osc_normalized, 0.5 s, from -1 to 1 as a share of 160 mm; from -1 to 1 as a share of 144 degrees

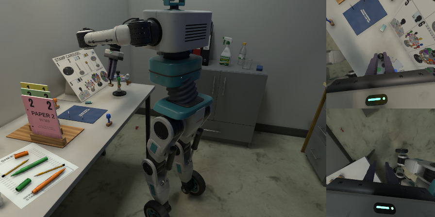R 340 -246 888, 0 0 -100, -99 13 0, 32. L 472 124 900, -2 31 -95, 100 6 0, 21. Base. Camera -627 837 1313, 60 -67 -44, -74 -68 2

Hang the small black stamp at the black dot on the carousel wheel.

[0.000, 0.000, 0.000, 0.000, 0.000, 0.000, 0.51, 0.037, -0.097, -0.012, 0.000, -0.003, -0.013, 0.80, 0.000, 0.000, 0.000]
